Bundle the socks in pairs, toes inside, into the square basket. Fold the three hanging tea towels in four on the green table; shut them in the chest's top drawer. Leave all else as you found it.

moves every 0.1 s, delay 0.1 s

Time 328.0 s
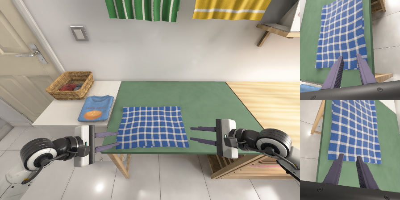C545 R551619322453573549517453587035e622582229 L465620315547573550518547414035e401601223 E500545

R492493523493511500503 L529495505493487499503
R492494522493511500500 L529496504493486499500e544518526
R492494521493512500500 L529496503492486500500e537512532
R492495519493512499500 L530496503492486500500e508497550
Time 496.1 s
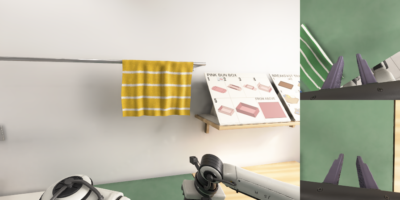C508 R543625344493597523600506503036e608560284 L522624291488597520590519461035e458554300 E500508

R502495505507488496500 L487494518507510501503
R502495505507488496500 L487494519507510501500
R502494506507488495503 L486494519507511501500
R502494506507487495500 L486494519508511501500
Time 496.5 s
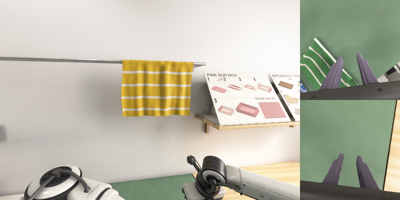C508 R544622347495594533597498522039e610559283 L516622300492594532583525450038e451550301 E500508

R501495505507487496500 L486494520508511501504
R502495505507487496500 L486494519508511501500
R502494505507487495504 L486493520508511501500
R502493505508487495500 L485493520508512501500
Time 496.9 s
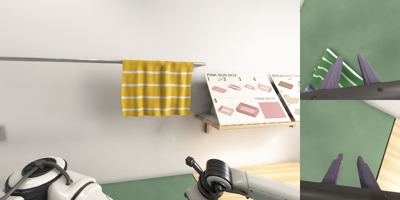C508 R545620349494591541590488541043e612558281 L509619309497589545573533440042e441545302 E500508

R502494505508486495500 L485493520508512501503
R502494505508486495500 L484494520508512501500
R502494505508486495503 L484493521508512501500
R502494504508486495500 L483493520509512501500
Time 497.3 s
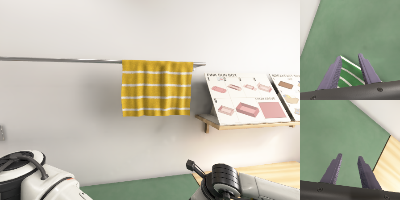C508 R546617351491586551578475557046e616557277 L503616318505583555560542432045e429541301 E500508

R502494504508486495500 L482493520509512501500
R503494504508486495500 L481494521509512501500
R503494504508485494500 L480494522509513501503
R503494503508485494500e510495489 L480493521509513501500
